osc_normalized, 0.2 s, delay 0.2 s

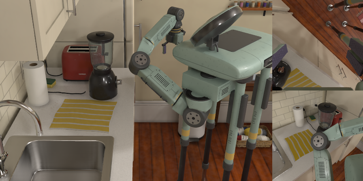R -4 -344 236, 0 0 -100, 0 100 0, 120. Camera 1412 792 1017, -62 -62 -48, -71 70 0

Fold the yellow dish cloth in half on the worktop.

[0.144, 0.004, -0.038, 0.000, 0.000, 0.057, -0.80]
